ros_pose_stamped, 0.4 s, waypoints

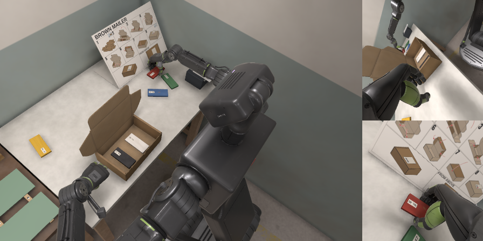R 615 -408 815, 2 0 -100, 100 1 2, 45, tips 15 14 125, 21 74 126, 4 75 126, -13 74 122, -27 77 110. L 352 264 909, 33 1 -94, -1 100 1, 30, tips 15 -24 124, 21 -69 125, 4 -69 126, -13 -70 122, -28 -72 109. Base. Camera -14 417 1883, 24 -50 -83, -80 -59 13
right_pose: {position: {x: 0.6155, y: -0.4083, z: 0.8152}, orientation: {x: 0.702, y: 0.712, z: 0.006, w: 0.005}}
right_gripper: {position: 0.0453}
right_thumb: {thumb_x: 0.0147, thumb_y: 0.0142, thumb_z: 0.1246}
right_index: {index_x: 0.0213, index_y: 0.0744, index_z: 0.1257}
right_middle: {middle_x: 0.0040, middle_y: 0.0745, middle_z: 0.1255}
right_ring: {ring_x: -0.0127, ring_y: 0.0744, ring_z: 0.1216}
right_little: {little_x: -0.0272, little_y: 0.0768, little_z: 0.1096}
left_pose: {position: {x: 0.3516, y: 0.2640, z: 0.9089}, orientation: {x: -0.003, y: 0.986, z: 0.004, w: 0.169}}
left_gripper: {position: 0.0300}
left_thumb: {thumb_x: 0.0151, thumb_y: -0.0242, thumb_z: 0.1243}
left_index: {index_x: 0.0211, index_y: -0.0693, index_z: 0.1253}
left_middle: {middle_x: 0.0038, middle_y: -0.0692, middle_z: 0.1255}
left_ring: {ring_x: -0.0126, ring_y: -0.0701, ring_z: 0.1220}
left_little: {little_x: -0.0277, little_y: -0.0722, little_z: 0.1091}
base: {forward: 0.0000, left: 0.0000, turn_left: 0.000}

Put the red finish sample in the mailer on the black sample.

right_pose: {position: {x: 0.6154, y: -0.4087, z: 0.8219}, orientation: {x: 0.703, y: 0.712, z: 0.007, w: 0.007}}
right_gripper: {position: 0.0274}
right_thumb: {thumb_x: 0.0171, thumb_y: 0.0479, thumb_z: 0.1155}
right_index: {index_x: 0.0204, index_y: 0.0561, index_z: 0.1210}
right_middle: {middle_x: 0.0039, middle_y: 0.0648, middle_z: 0.1222}
right_ring: {ring_x: -0.0123, ring_y: 0.0698, ring_z: 0.1208}
right_little: {little_x: -0.0272, little_y: 0.0708, little_z: 0.1096}
left_pose: {position: {x: 0.3515, y: 0.2640, z: 0.9090}, orientation: {x: -0.003, y: 0.986, z: 0.003, w: 0.170}}
left_gripper: {position: 0.0299}
left_thumb: {thumb_x: 0.0147, thumb_y: -0.0235, thumb_z: 0.1245}
left_index: {index_x: 0.0211, index_y: -0.0695, index_z: 0.1253}
left_middle: {middle_x: 0.0038, middle_y: -0.0692, middle_z: 0.1256}
left_ring: {ring_x: -0.0126, ring_y: -0.0705, ring_z: 0.1212}
left_little: {little_x: -0.0277, little_y: -0.0716, little_z: 0.1091}
base: {forward: 0.0001, left: -0.0001, turn_left: 0.000}
